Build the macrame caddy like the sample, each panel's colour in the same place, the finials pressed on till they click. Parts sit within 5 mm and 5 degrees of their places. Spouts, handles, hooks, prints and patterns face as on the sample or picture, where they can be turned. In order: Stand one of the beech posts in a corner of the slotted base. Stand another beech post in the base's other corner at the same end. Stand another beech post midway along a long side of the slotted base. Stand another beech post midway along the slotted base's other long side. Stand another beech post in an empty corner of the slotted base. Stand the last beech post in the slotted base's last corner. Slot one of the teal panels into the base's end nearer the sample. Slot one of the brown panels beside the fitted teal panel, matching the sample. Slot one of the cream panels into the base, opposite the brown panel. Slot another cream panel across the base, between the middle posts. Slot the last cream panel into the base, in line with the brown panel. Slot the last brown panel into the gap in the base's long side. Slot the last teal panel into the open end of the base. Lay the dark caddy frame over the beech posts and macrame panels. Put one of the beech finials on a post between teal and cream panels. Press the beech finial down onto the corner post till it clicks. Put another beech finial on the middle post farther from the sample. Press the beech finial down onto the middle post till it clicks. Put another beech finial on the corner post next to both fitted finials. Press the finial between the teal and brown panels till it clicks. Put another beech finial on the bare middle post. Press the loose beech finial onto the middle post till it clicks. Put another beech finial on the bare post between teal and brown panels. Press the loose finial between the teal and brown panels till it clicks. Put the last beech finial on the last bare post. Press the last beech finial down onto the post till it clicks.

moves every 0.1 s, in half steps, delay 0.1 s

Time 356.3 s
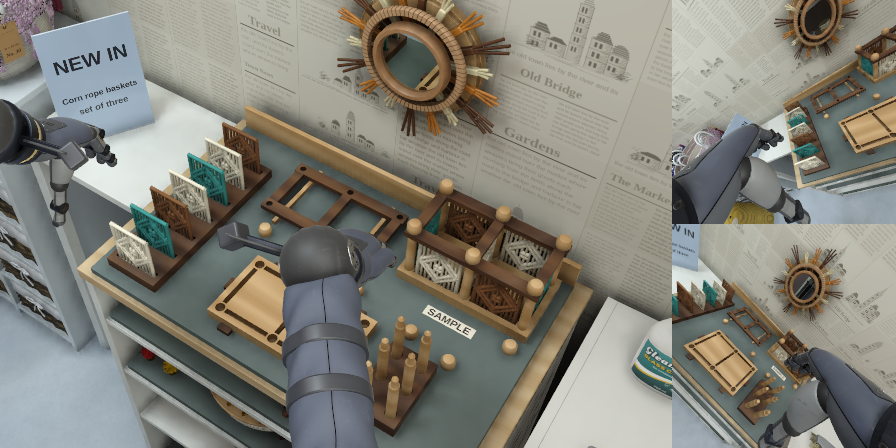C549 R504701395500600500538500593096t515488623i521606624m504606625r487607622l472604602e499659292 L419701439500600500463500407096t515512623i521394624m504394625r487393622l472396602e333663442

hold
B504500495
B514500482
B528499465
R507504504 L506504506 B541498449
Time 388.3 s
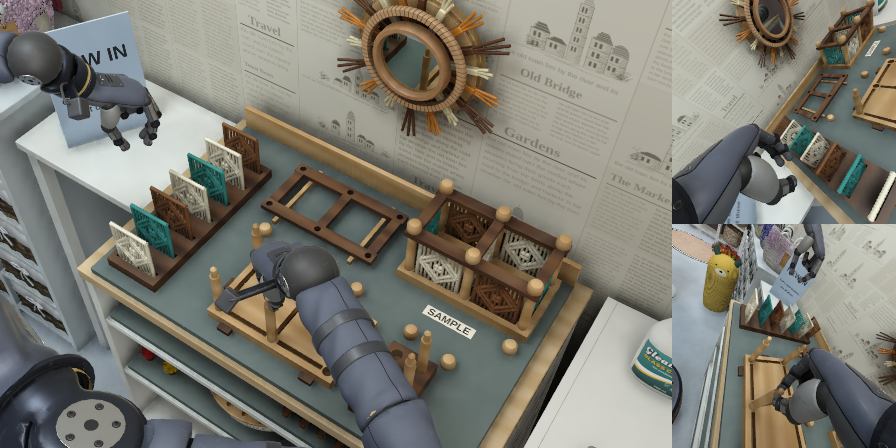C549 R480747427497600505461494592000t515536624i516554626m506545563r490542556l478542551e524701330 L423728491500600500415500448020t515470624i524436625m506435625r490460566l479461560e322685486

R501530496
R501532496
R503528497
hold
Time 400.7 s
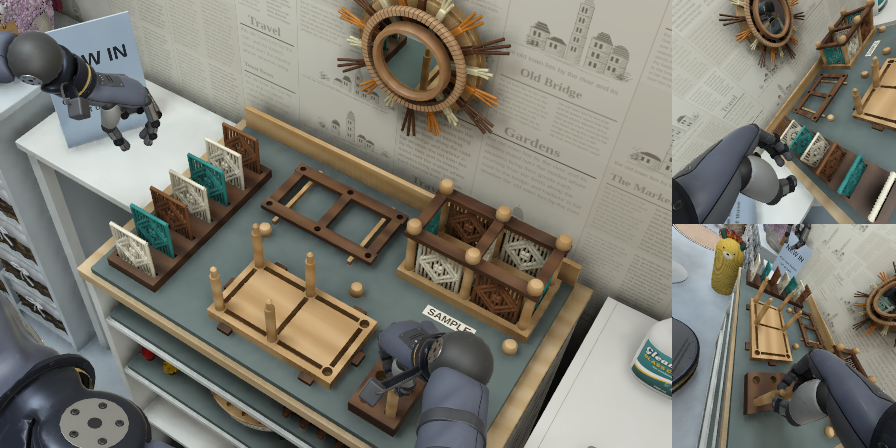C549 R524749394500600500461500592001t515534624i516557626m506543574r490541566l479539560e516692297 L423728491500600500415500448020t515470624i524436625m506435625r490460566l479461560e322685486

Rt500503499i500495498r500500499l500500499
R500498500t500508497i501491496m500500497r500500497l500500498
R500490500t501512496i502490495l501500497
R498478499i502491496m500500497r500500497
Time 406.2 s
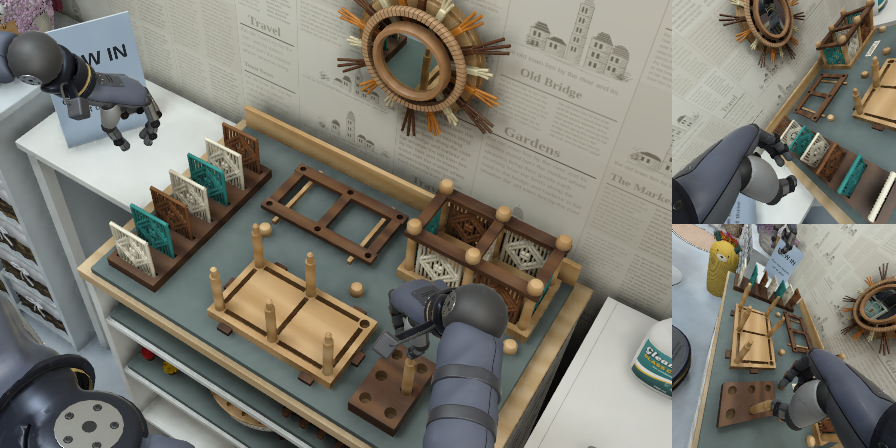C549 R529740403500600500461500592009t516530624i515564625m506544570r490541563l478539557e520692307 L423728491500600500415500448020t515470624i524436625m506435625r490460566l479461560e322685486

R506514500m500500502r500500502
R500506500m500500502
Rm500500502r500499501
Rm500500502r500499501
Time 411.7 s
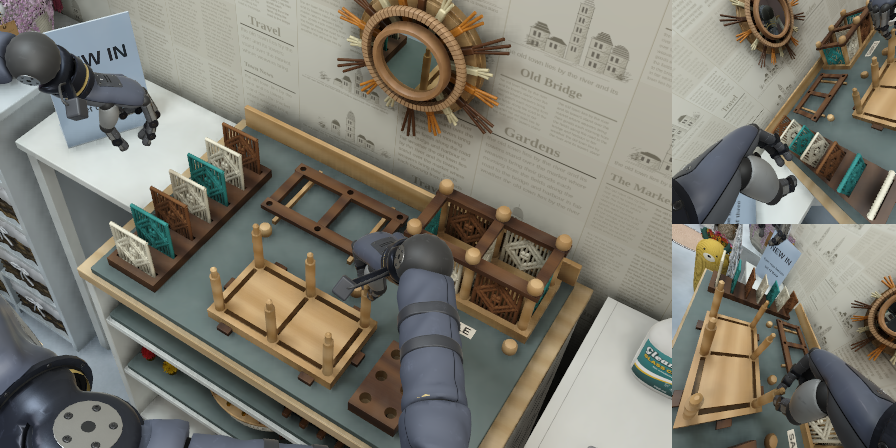C549 R516750433498600504461495592000t514537624i516555625m507545563r490542556l478541551e525701332 L423728491500600500415500448020t515470624i524436625m506435625r490460566l479461560e322686486

hold
R501516498t501505499i501495499 L513496506500496500500
R500500500t500501500i500500501 L522492509500490500500
R501486503t500498500i500501500 L543508518500482500500e548498521
R502474501t500497500i500503500 L561530526500474500500e570500530
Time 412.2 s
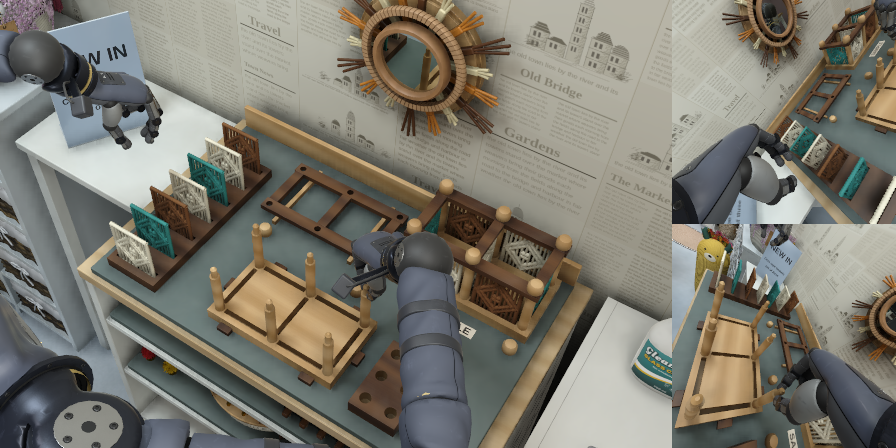C549 R516749433498600503461497592000t514536624i516556625m507545563r490542556l478541551e525700332 L425727492500600500417500445020t515470624i524436625m506435625r490460566l479461560e324686487

R506456495500504500500t500496500i499503499 L572548531500466500500
R515448486500510500500t500496500i499506500m500500502r500499502l500499501 L575556534502464501500
R537450470500522500500i499506500m500497504r500497503l501497503e501468465 L570562530502466501500
R554462454498532499500t501498500m500499507r500498506l501498505 L561562526500470500500
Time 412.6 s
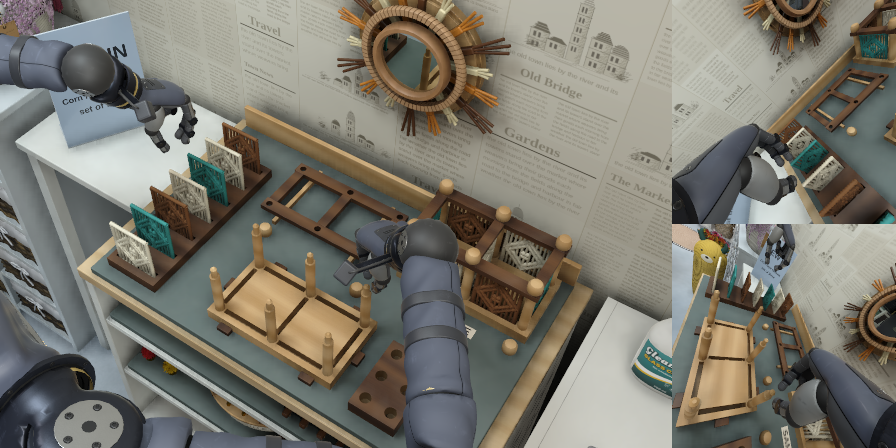C549 R518741432498600503464497593005t514532624i516559625m507545563r490542556l478541551e525697331 L439736499500600500431500428020t515470624i524436625m506435625r490460566l479461560e342688493

R564468445498536499500m500500504r500499504l500499503 L539552516500480500500
R564474443498538499500m500500503r500500503l500500502 L517536507
R564474445500540500500t500499500m499500502r500500502l500500502 L503518503503498499500
R561474446498538499500r500500502
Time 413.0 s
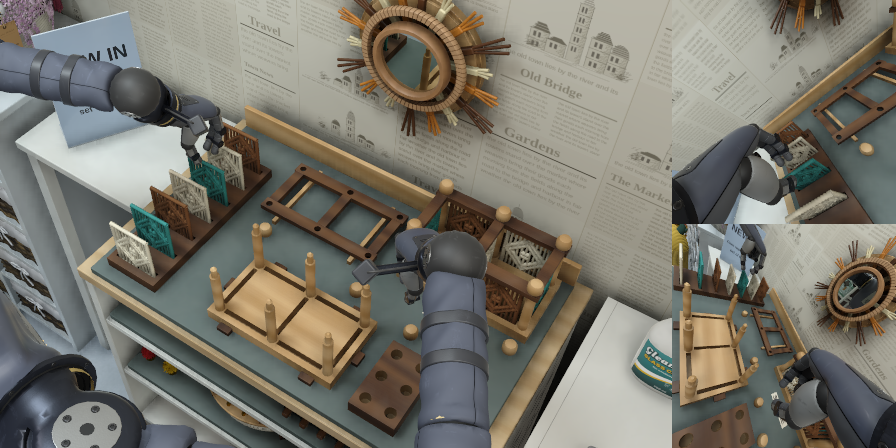C549 R531734422499600502489498599009t515530624i515564625m507543569r490540561l478539555e524692319 L448747503499600500443499418020t515470624i524436625m506435625r490460566l479461560e353693495

R563474446498538499500m500500502r500500502 L498500499
R565476445498538499500m500500502r500500502l501500502
R565478445498538499500m500500502r500500502
R564478445498538499500m500500502r500500502
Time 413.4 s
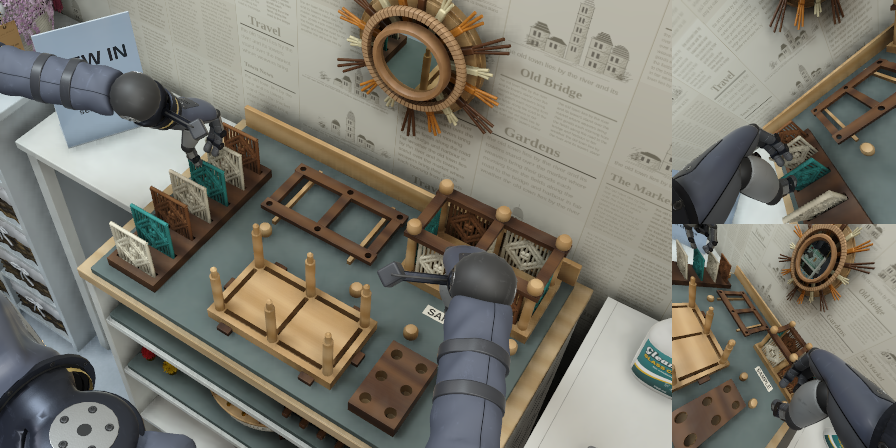C549 R544729410499600501517499598009t515530624i515564625m506543571r490540564l478539558e522689309 L448748503500600500443500418020t515470624i524436625m506435625r490460566l479461560e353693495

R558482449498536499500m500500502l500500501
R552492454498534499500m500501502
R537508470500522500500
R519518485501510498500e497496491
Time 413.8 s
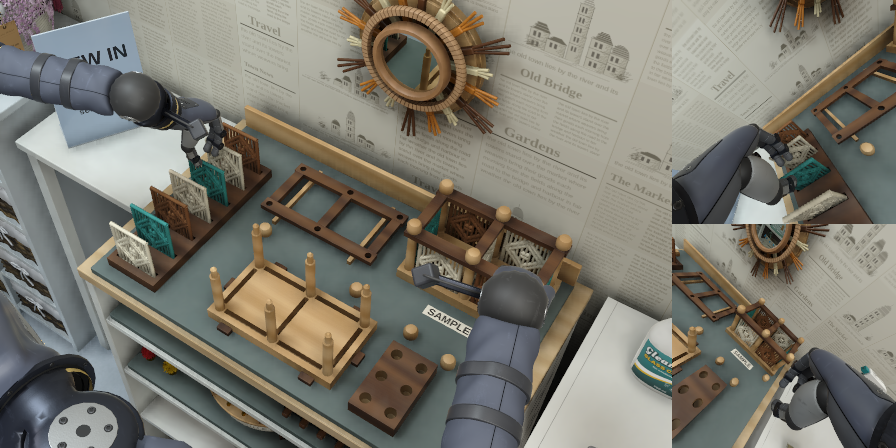C549 R557725400500600501543500590009t515530624i515564625m506543573r490540566l479539559e519688304 L448748503500600500443500418020t515470624i524436625m506435625r490460566l479461560e353693495

R506516495
hold
hold
hold
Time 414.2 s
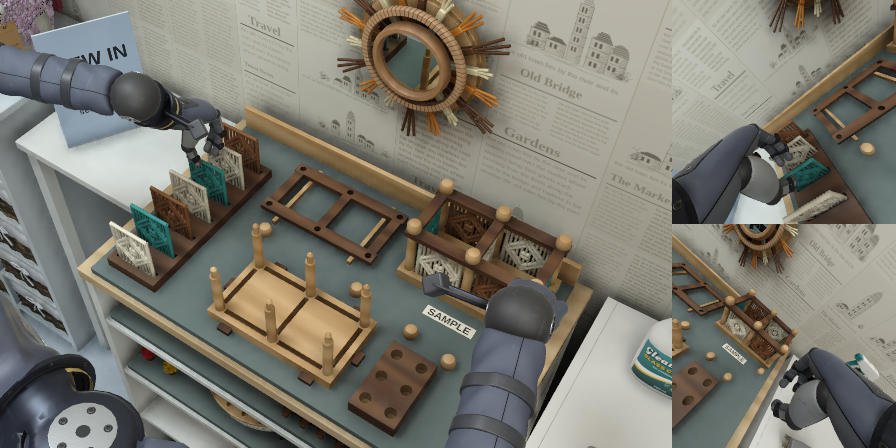C549 R560728398500600501547499588009t515530624i515564625m506544574r490540566l479539559e519688302 L448748503500600500443500418020t515470624i524436625m506435625r490460566l479461560e353693495

hold
L500508500
L498516499
L498524499
L498526499498498499500t500495500i500504500m500504500
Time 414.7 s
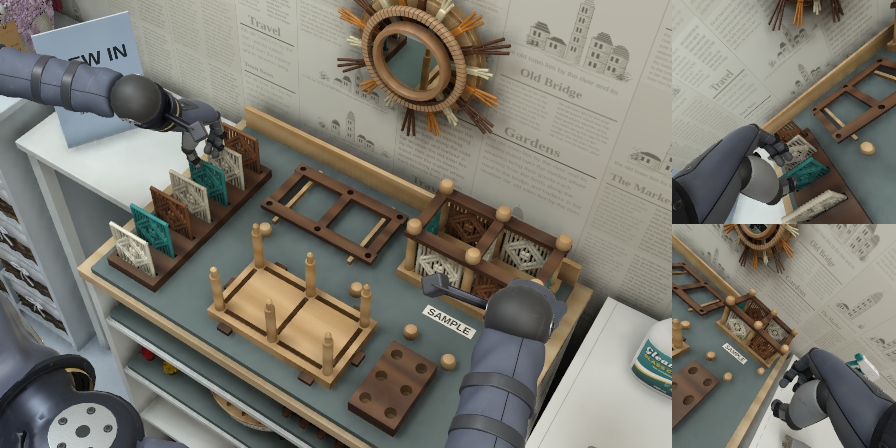C549 R560728398500600501547499588009t515530624i515564625m506544574r490540566l479539559e519688302 L448749503500600500443500418020t515470624i524436625m506435625r490460566l479461560e353694495

L500522500i500505500m500505500
L501514498500500500500t500495500i500505500m500505500
Lt500495500i500505500m500505500
L500502500t500496500i500505500m500505500
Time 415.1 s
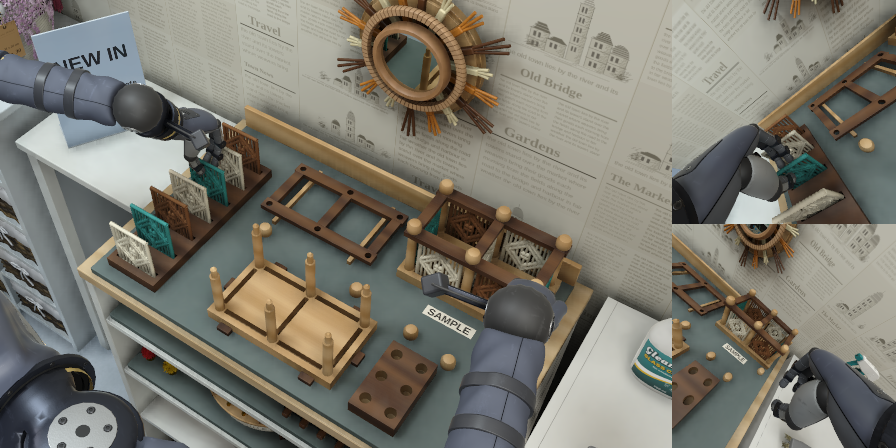C549 R560728398500600501547499588009t515530624i515564625m506544574r490540566l479539559e519688302 L448754503500600500443500418011t515466624i524440625m506440626r490460566l479461560e354696495

Lt500495500i500505500m500505500
Lt500499500i500502500m500501500
Lt500494498i499502499m500502498r500500499l500500499
L500498500t501489496i499504498m500504497r500500497l500500497
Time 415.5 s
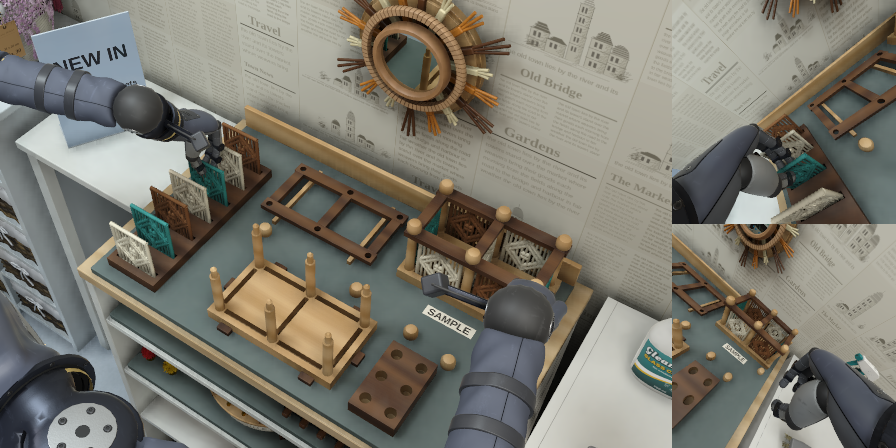C549 R560728398500600501547499588009t515530624i515564625m506544574r490540566l479539559e519688302 L448754503500600500443500418005t515464625i524444626m506444626r490460566l479461560e354696495

L500488500t501486495i498506498m500506497l501500497
L503472499r500500497e501480503
L511460491500506500500i498507497m499507497r500500497l501499497
L524454483500514500500i499507497
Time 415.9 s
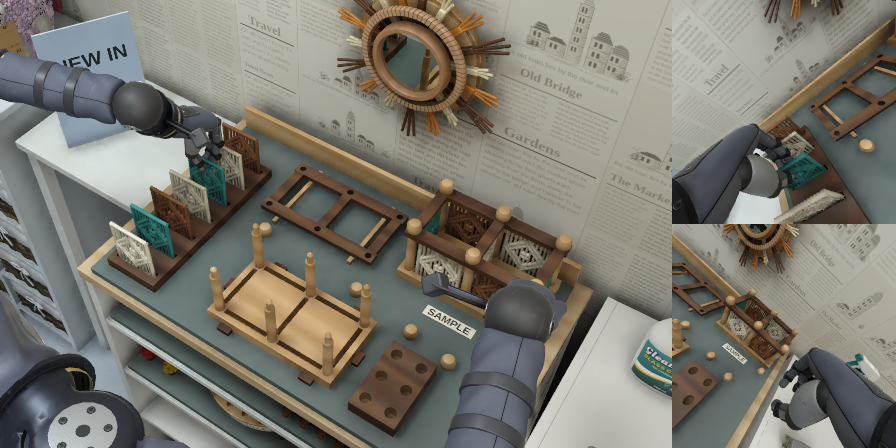C549 R560728398500600501547499588009t515530624i515564625m506544574r490540566l479539559e519688302 L448751503500600500443500418003t515462624i524443626m506443625r490460563l479461557e354694495

L544466468500524500500r500500497
L560484456500532500500r500500497l500500498
L568496450501538498500
L568498450501538498500r500499497l500500498
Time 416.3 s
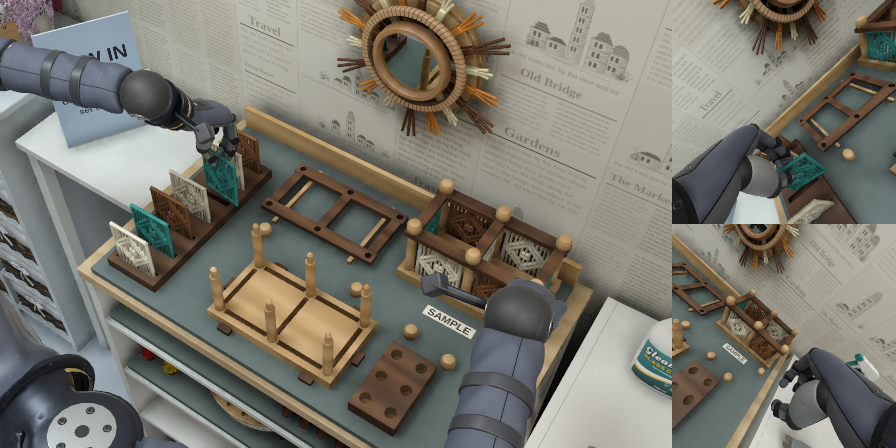C549 R560728398501600501547499588009t515530624i515564625m506544574r490540566l479539559e519688302 L455745498500600500433500426003t515462624i524444625m506444625r490460561l479460555e360692495

L566498450501538498500e554498496
L566498451499538497500e554496494
L568498452499538497500r500499499l500499499e555498492
L568498450501536498500
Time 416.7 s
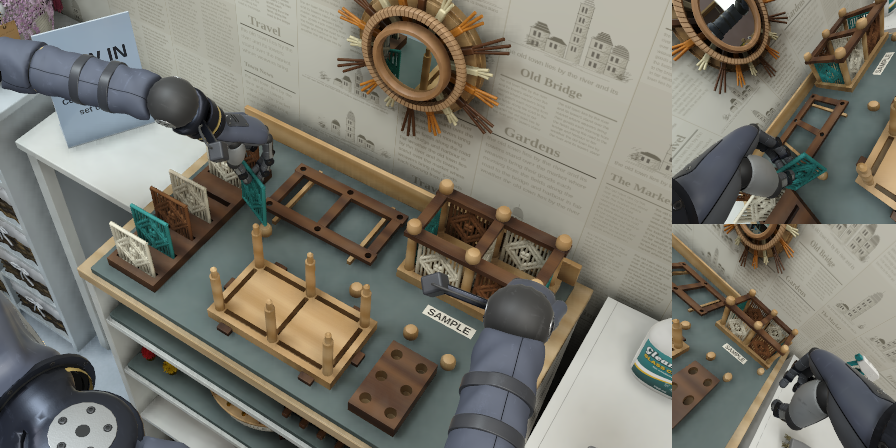C549 R560728398501600501547499588009t515530624i515564625m506544574r490540566l479539559e519687302 L471744486501600500413501450003t515462624i524444625m506444625r490459557l479460552e371692495

L568498450501536498500
L568498450501538498500r499499499l500499499
L568500452501538498500
L568498452501538498500
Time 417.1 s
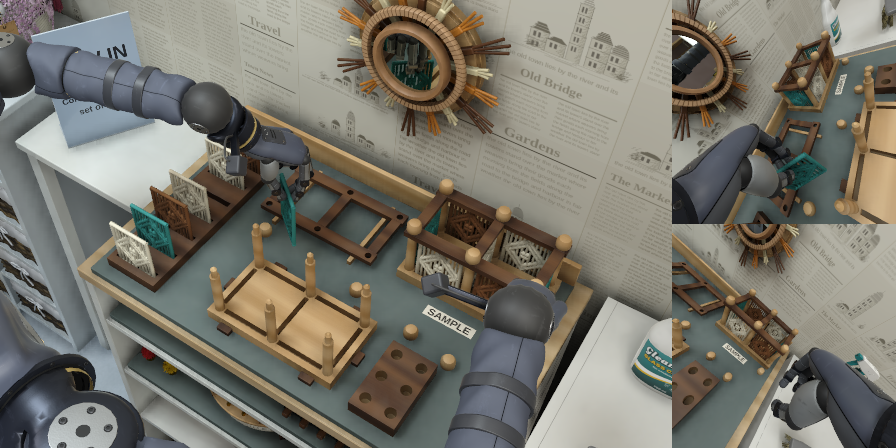C549 R560728398501600501547499588009t515530624i515564625m506544574r490540566l479539559e519688302 L486744476501600500403501476003t515462624i524444625m506444625r490458557l478459551e384693492

L566498450499536497500
L564498449499536497500e562500471
L556498442501538498500
L544496434501538498500
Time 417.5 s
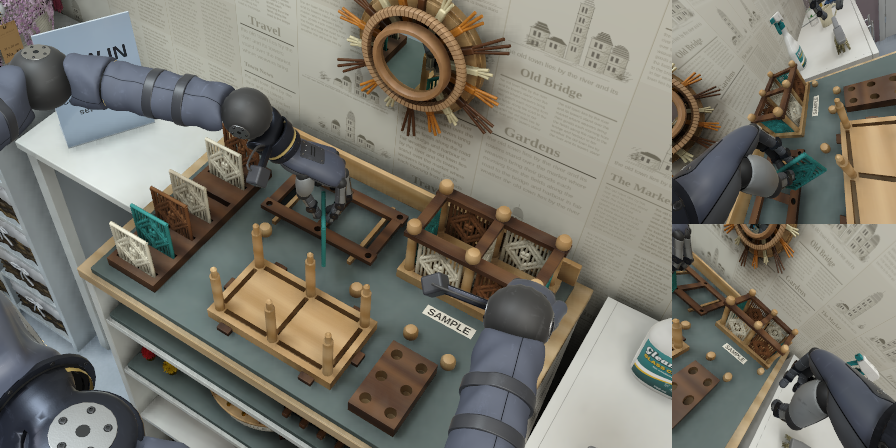C549 R560728398501600501547499588009t515530624i515564625m506544574r490540566l479539559e519688302 L501744465502600499400502503003t515462624i524444625m506444625r490458556l478458551e398694487

L527498422501538498500
L509498413501538498500
L493498401501536498500
L482500396500536500500
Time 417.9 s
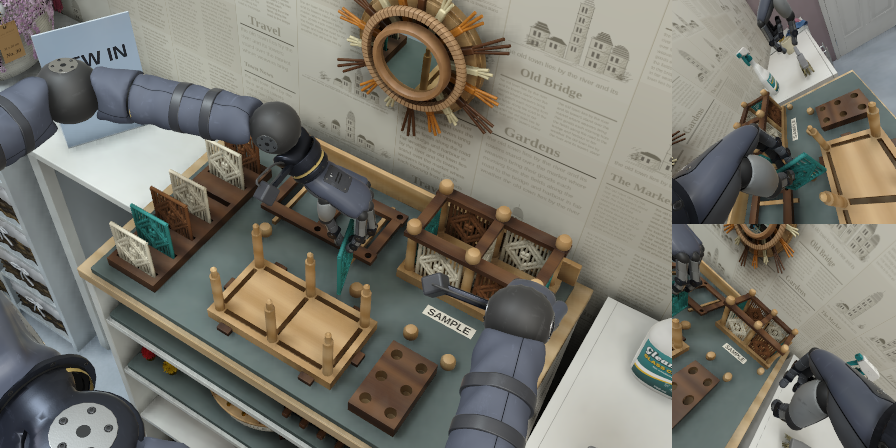C549 R560728398500600501547499588009t515530624i515564625m506544574r490540566l479539559e519688302 L508743449503600499405503531003t515462624i524444625m506444625r490458556l478458551e407695481

L481506402500532500500e517508485
L483514415499528497500e519504485
L488520444498518499500e512508489
L493522475500510500500e507516492
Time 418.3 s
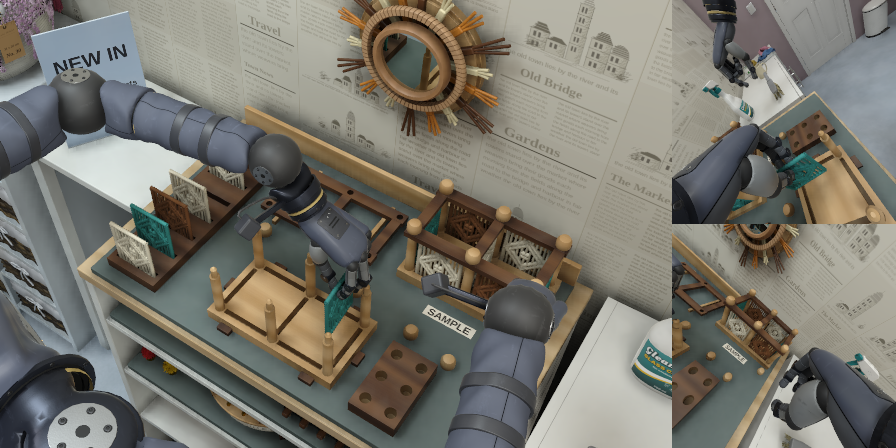C549 R560728398500600501547499588009t515530624i515564625m506544574r490540566l479539559e519688302 L504745429503600498415504553003t515462624i524444625m506444625r490458556l478458551e412697478

L496516492
hold
hold
hold
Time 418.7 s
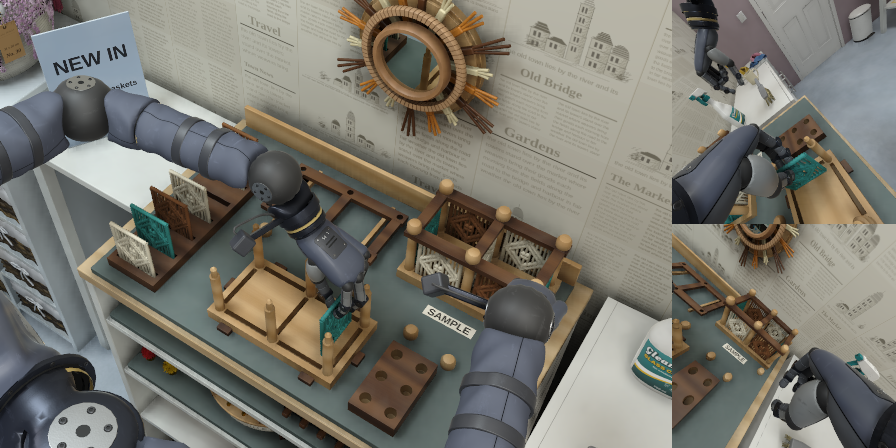C549 R560728398500600501547499588009t515530624i515564625m506544574r490540566l479539559e519688302 L504748425503600498418504557003t515462624i524444625m506444625r490458556l478458551e412699477

hold
L510500495499500502500
L521500488
L522502484499500502500
L516502488
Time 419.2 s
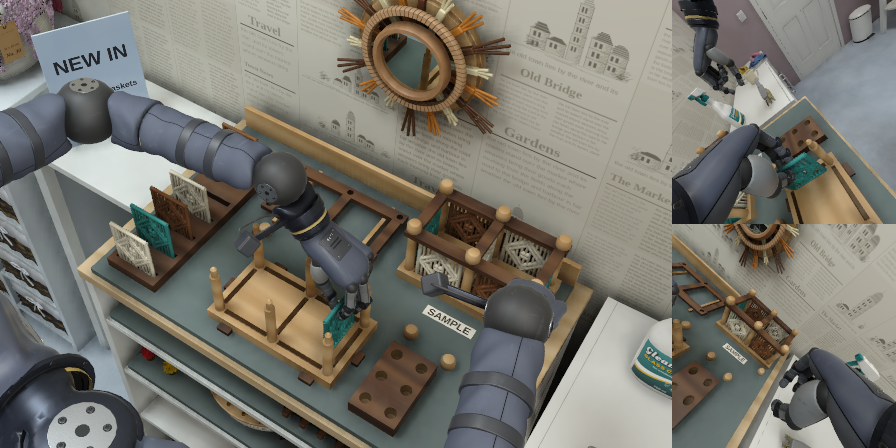C549 R560728398501600501547499588009t515530624i515564625m506544574r490540566l479539559e519688302 L506748424502600498418503557003t515462624i524444625m506444625r490458556l478458551e415699475

L508504494
L502506501
L499508502
L500508500m500506498r500499500
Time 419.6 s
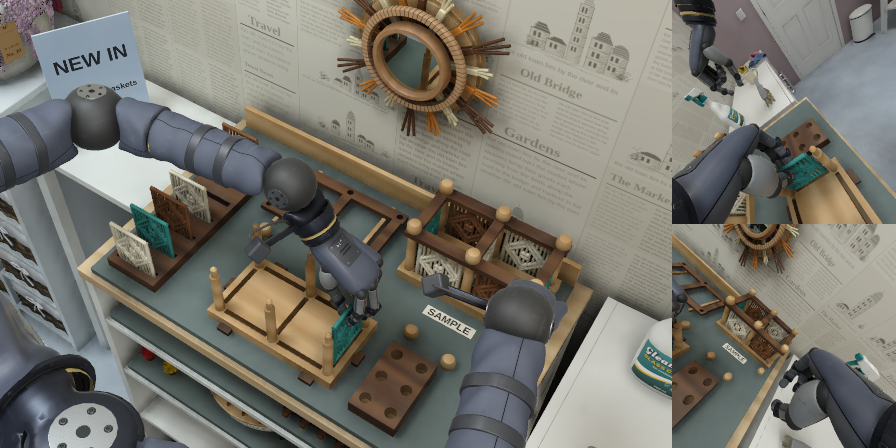C549 R560728398500600501547499588009t515530624i515564625m506544574r490540566l479539559e519688302 L508749422502600498417503556003t515462624i524444625m506444625r490458556l478458551e417700473

L500512500
L498516499
L498516499
L500514500
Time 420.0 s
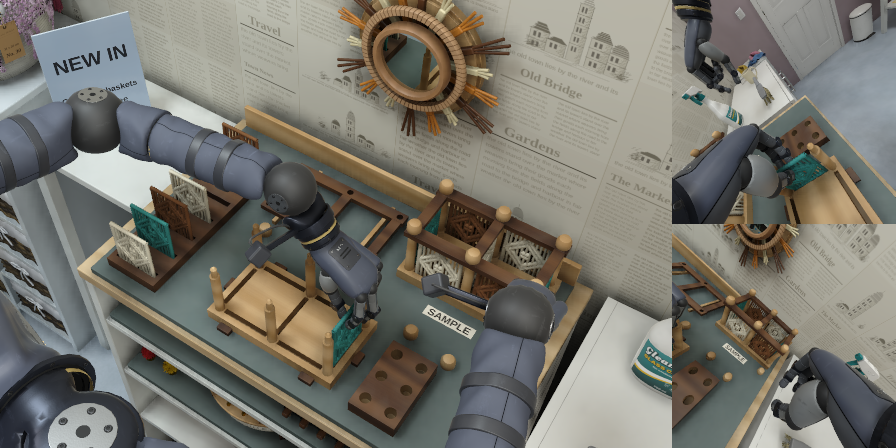C549 R560728398500600501547499588009t515530624i515564625m506544574r490540566l479539559e519688302 L508752422502600498417503556003t515462624i524444625m506444626r490457556l478458551e417701473

L500508500
hold
hold
hold
